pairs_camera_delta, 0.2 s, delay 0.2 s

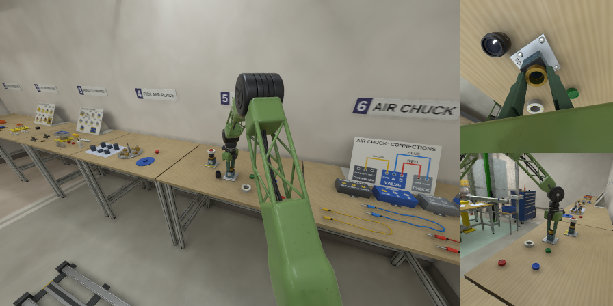R 5 109 1033, 0 89 46, 62 -36 70, 37. Base. Camera 639, 0 -89 -46

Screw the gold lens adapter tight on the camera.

position x=+0 y=+0 z=-1 rotation rx=+0.0 ry=+33.1 rz=+17.4 grip=-9 | base forward=+0 left=+0 turn_left=+0.0
